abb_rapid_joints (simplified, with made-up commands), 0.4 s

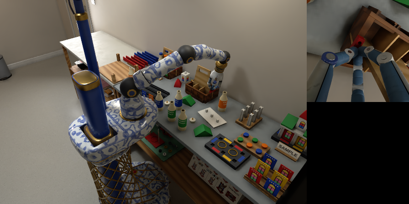R joints 25 60 25 59 -12 66 -97, 650 -95 102, 0 19 -98, 0 98 19, 0, tips 0 -7 147, 7 4 147, -6 4 148. Torso joints 593. Base. Camera -421 -855 947, 47 64 -60, 79 -62 -4
MoveAbsJ [25.2,59.7,24.6,59.5,-11.5,66.3,-96.5], v10, fine, tool0;
g_MoveTo 0.0;
Set_thumb [0.0,-7.4,147.1];
Set_index [6.6,3.8,147.4];
Set_middle [-6.3,3.6,147.8];
Set_torso [592.6];
Set_base [0.0,0.0,0.0];

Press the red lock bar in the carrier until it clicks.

MoveAbsJ [24.8,61.7,24.2,58.8,-11.8,65.0,-96.6], v30, fine, tool0;
Set_thumb [0.0,1.0,143.5];
Set_index [-2.4,-1.5,142.5];
Set_middle [4.0,-2.6,141.8];
Set_base [0.0,-0.1,0.0];
